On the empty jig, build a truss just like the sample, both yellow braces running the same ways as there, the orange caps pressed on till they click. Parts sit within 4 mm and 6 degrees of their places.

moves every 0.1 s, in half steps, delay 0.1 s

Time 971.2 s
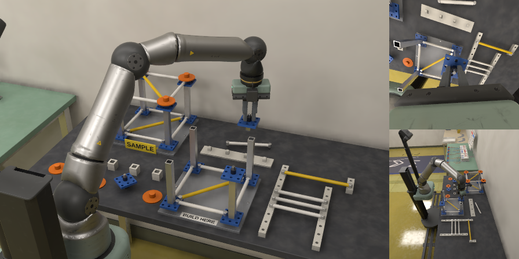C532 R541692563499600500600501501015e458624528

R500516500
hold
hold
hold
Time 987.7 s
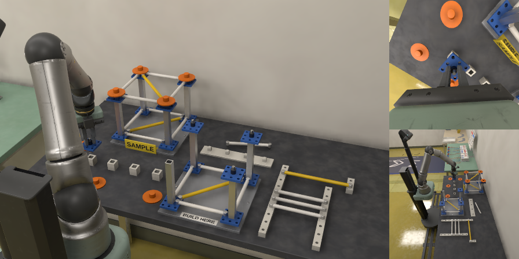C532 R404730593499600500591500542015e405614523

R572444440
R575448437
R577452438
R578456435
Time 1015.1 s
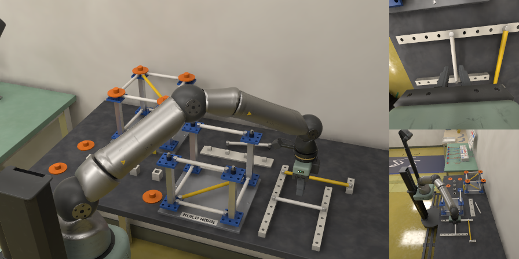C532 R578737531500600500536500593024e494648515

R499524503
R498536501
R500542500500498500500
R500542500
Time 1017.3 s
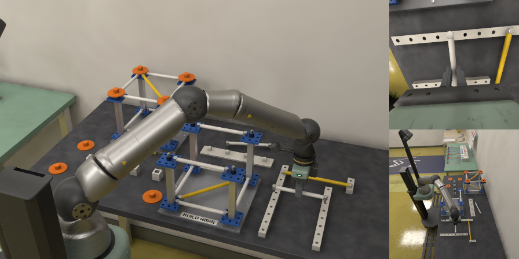C532 R577738532500600500534500594011e495649515

R466404508e457444497
R455408511501502502500e450442496
R441416515501516502500
R433424516498530501500
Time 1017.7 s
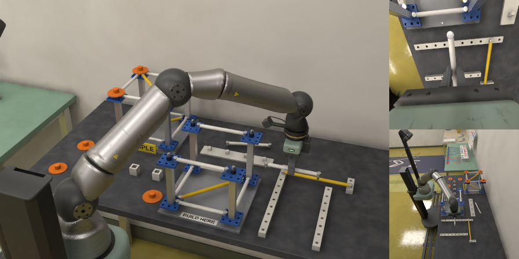C532 R568717534500600501537499593011e485636515

R427434519498540501500
R424444520501546502500
R422454521501550502500
R424462520498550501500
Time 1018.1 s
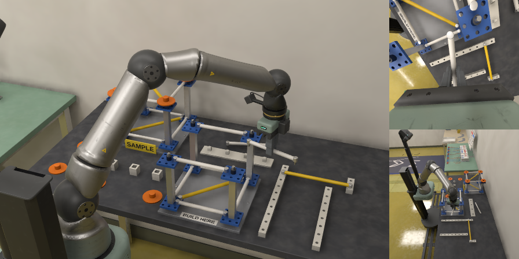C532 R552703539500600501564499577011e469623515

R427470519498550501500
R429476518501550502500
R427478519501552502500
R428480521498552501500
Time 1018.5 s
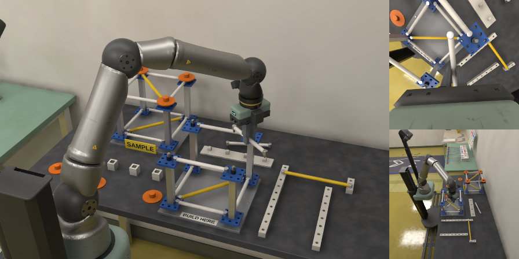C532 R535697543500600501589500546011e455615513

R426482521498550501500
R426482520501550502500
R422484521501550502500
R416484522501550502500
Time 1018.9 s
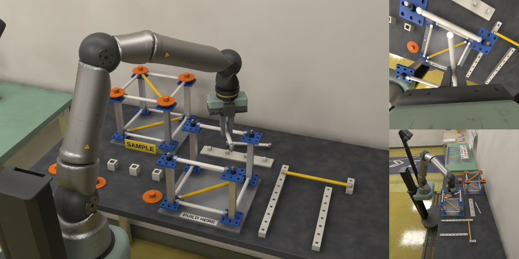C532 R519692547500600500600500508011e443609509

R408488525498550501500
R404492525498546501500
R406502526501534502500
R414512523501522502500
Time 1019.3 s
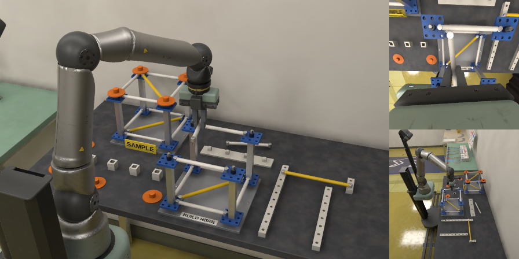C532 R498690553500600500596500473011e432605500

R437532517500512500500
R464550512
R485546505
R496530502
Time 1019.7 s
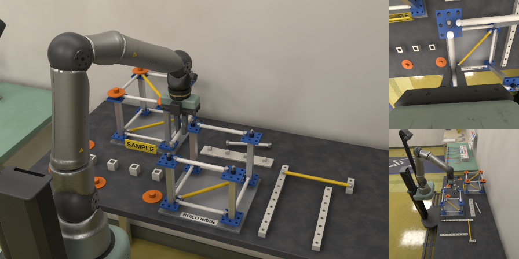C532 R486699556500600500594500466011e429604496

R500514500
hold
hold
hold
R503502501
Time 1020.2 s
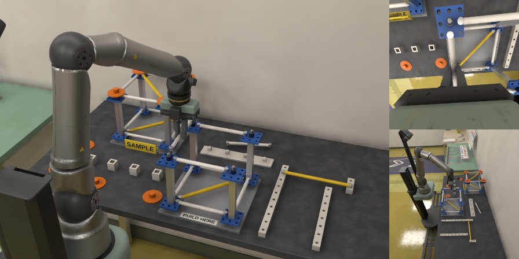C532 R486701556500600500594500466011e429604497

R503506503
R503510503498502501500
R501512502
R500510500
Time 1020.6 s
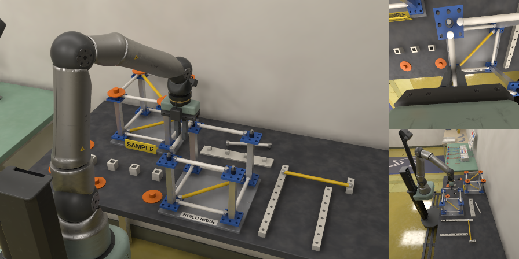C532 R487703557500600500594500465011e430605499

R499510498
R500512500
R500512500
R500510500
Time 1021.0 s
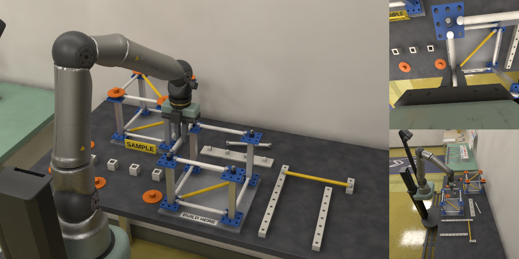C532 R487705557500600499594500465011e430605500

R500510500
hold
R500504500
R500504500
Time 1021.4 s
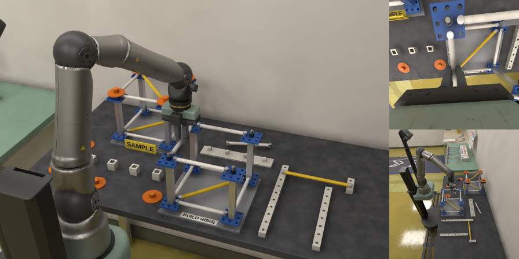C532 R487707557500600500594500465011e430605501

hold
R500500500
hold
hold
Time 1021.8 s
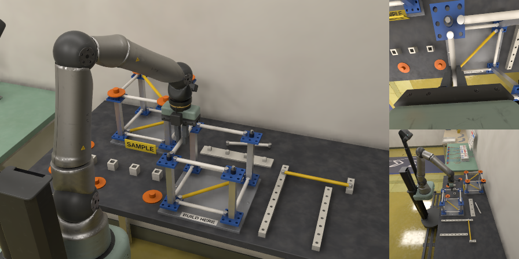C532 R487707557500600500594500465011e430605501

hold
R500500500500500500514
R500500500500500500513
hold
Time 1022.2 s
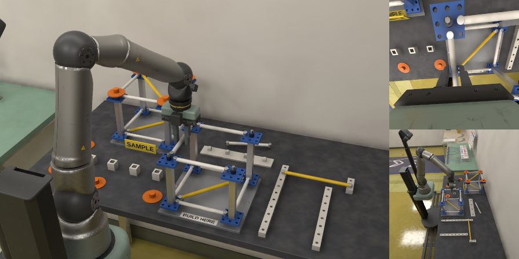C532 R487707557500600500594500465024e430605501

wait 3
R500490500
R500478500
R507458506502504499500
R517446514502510499500
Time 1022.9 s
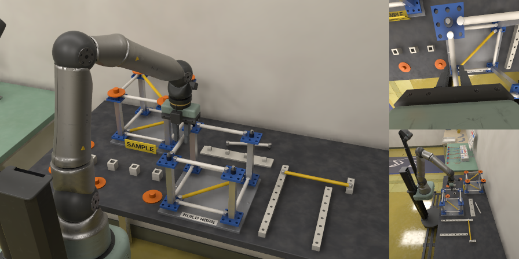C532 R487704557500600500594500465024e430605500

R537454534500518500500
R559472555500524500500
R571492567503530501500
R574502568504536500500
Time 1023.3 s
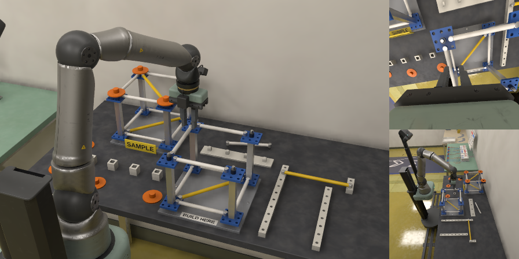C532 R495695564500600500588500453024e432606506

R576510569504540500500
R575516572504542500500
R574520570504544500500
R574524568506544499500
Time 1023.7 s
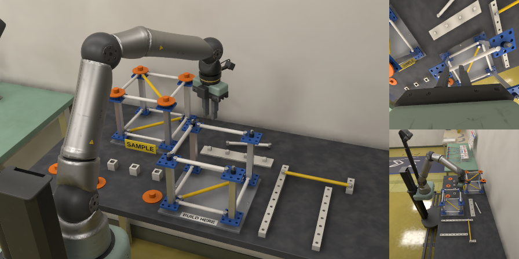C532 R511696580500600503570502429024e442616524

R574530568507546501500
R573534566505548502500
R570542565505546502500
R566552565505544502500
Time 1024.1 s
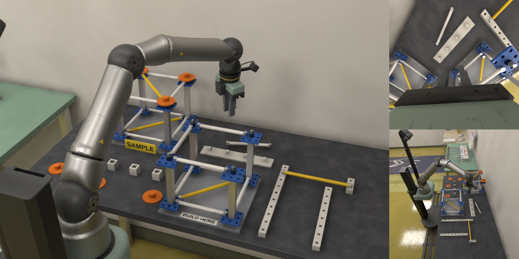C532 R528702595500600506541505409024e454631539

R559562559505542502500
R553572555505540502500
R542580547505538502500
R533588540505534502500
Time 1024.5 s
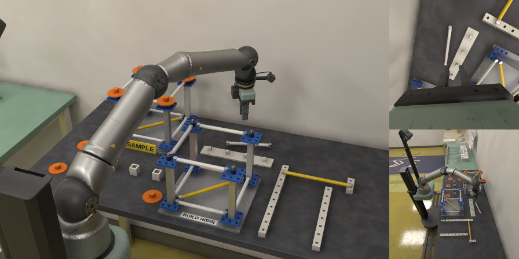C532 R541716608500600509510509401024e468651549

R520586531505526502500
R513578519504518500500
R505556511503510501500
R501534506502504499500
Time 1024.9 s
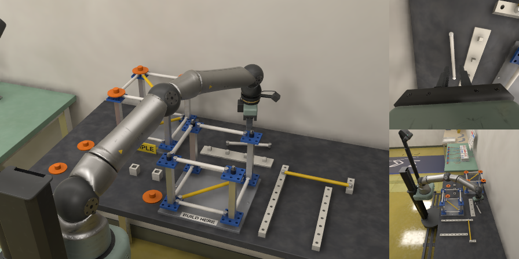C532 R546734615501599511489511401024e475666552

R501516502
hold
hold
hold
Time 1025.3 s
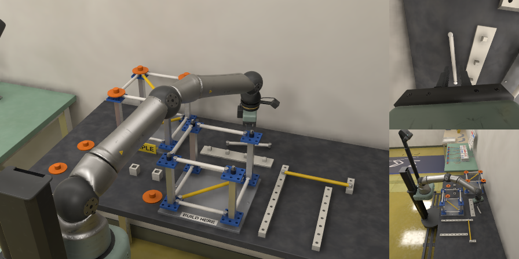C532 R546739615501599512488512402024e475668553

hold
hold
Re510496493
Re516492486
hold
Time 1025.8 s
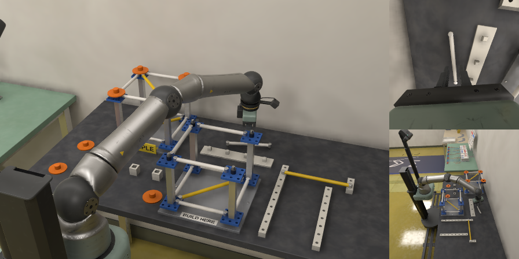C532 R546739615501599512488512402024e475667552

Re513494490
hold
hold
hold
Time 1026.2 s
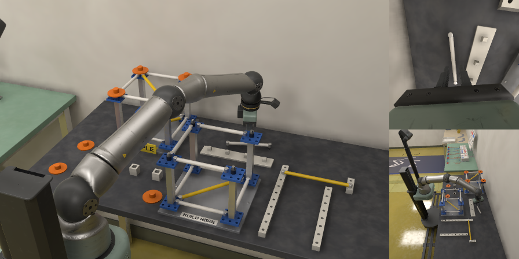C532 R546739615501599512488512402024e478666550

hold
R500500500
R498496501
R496484500498500496500
R493478499499500492500
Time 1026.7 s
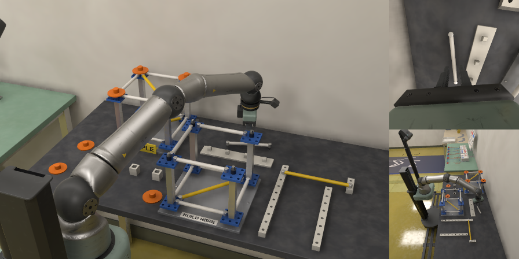C532 R546738615502599512488512401024e478666550

R492484501499502487500
R495498502499502487500
R497514503
R503520501499500498500
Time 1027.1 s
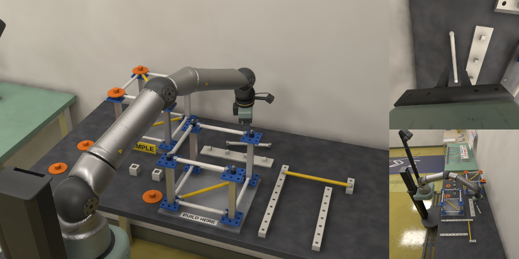C532 R544736616510599511488512401024e472659551

R503514501499500498500
R501504502
hold
hold
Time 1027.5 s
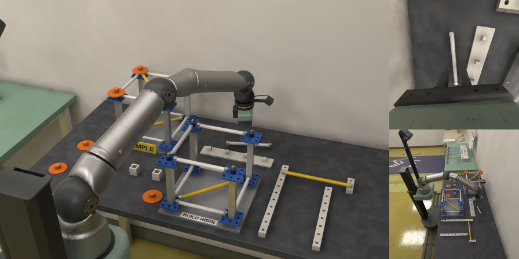C532 R545739616511599511488512401024e472661552

R500512500
R501524502500502500500
R504534505
R504540505501500497500
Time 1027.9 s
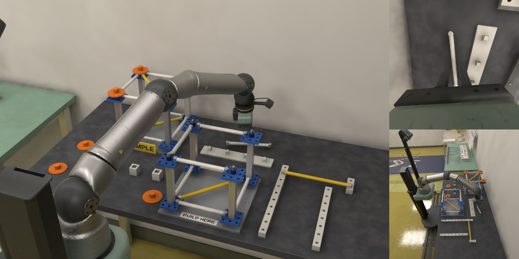C532 R545742616511599510487512402024e472662552

R506540504
R503536503
R503528503
R501520502
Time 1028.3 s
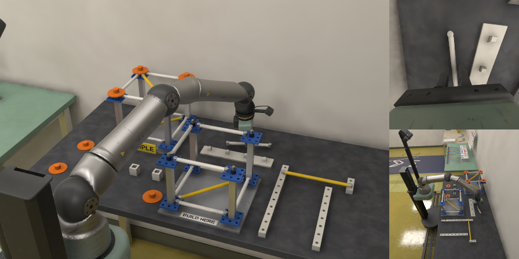C532 R546751617512599511488512402024e474667553

R501512502
R503504501
hold
R500500500
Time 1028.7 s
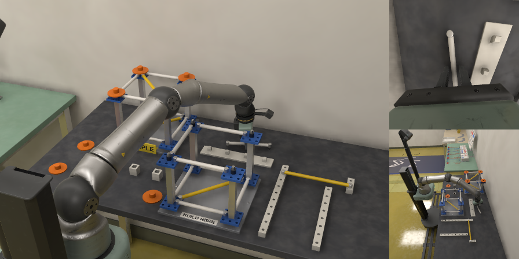C532 R546753617512599511488512402024e474669554

R500500500500500500476
R500500500
hold
hold
hold
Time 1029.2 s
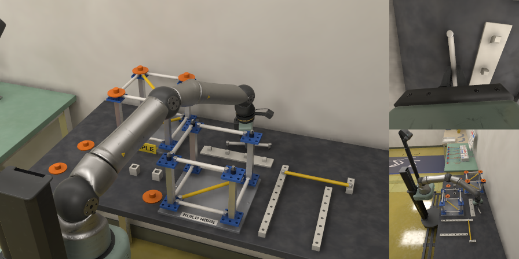C532 R546753617512599511488512402011e474669554

hold
R500488500
R499470498
R496442495500492500500
R490418491498484501500
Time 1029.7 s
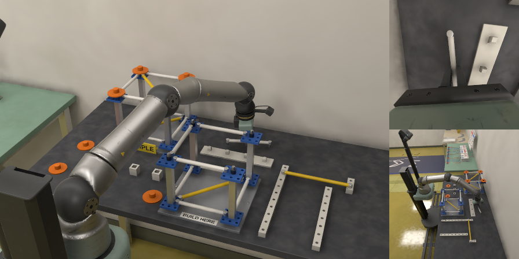C532 R546748617512599511488512401011e474667553

R487404481498476501500
R484396474498470501500
R485396465498466501500
R486400458498462501500
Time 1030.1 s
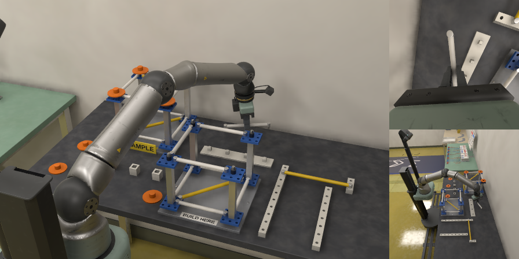C532 R543726613509599513508512401011e471653548

R486408447500458500500
R483414437501456502500
R484424424500456500500
R486436414500454500500
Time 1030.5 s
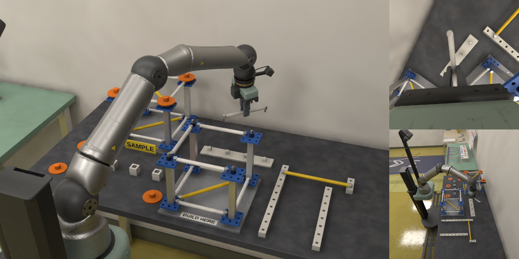C532 R540706600505599515540512409011e468637537

R485448406502454499500
R488462398502454499500
R488476394502456499500
R490484393502458499500
